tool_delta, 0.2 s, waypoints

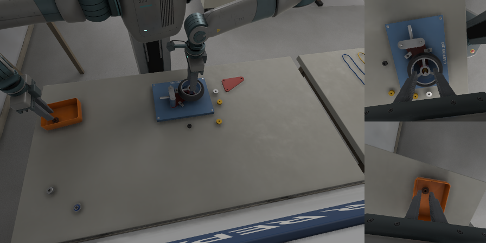R -529 668 379, 0 100 0, -32 0 95, 22. L 55 633 525, 0 100 0, -17 0 98, 48. Base. Camera 1508, 2 88 47, 100 -2 0

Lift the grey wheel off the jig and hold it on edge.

R499501471500500500500 L500500522500500500500 B500500500
